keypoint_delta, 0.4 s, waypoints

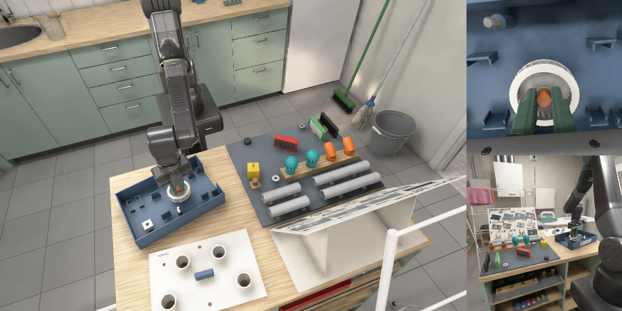R -217 743 526, 0 100 -1, 85 0 53, 15. Base. Camera 800, -4 74 67, 100 5 0

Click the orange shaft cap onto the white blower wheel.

R501500501490501494508501506 B500500500
